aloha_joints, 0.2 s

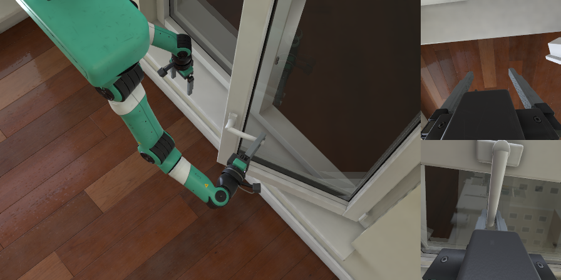R joints 75 13 59 -90 88 -19, 319 -447 768, 97 23 -1, 0 3 100, 17. L joints -37 46 9 0 -55 37, 330 -50 569, 0 0 -100, 0 -100 0, 80. Torso joints 324. Base. Camera -339 -827 2316, 31 28 -91, 75 -66 5
[-0.649, 0.808, 0.154, 0.000, -0.960, 0.649, 1.00, 1.302, 0.233, 1.037, -1.568, 1.536, -0.327, 0.21, 0.324, 0.000, 0.000, 0.000]

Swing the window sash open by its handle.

[-0.649, 0.808, 0.154, 0.000, -0.960, 0.649, 1.00, 1.296, 0.247, 0.997, -1.559, 1.523, -0.361, 0.62, 0.324, 0.000, 0.000, 0.000]
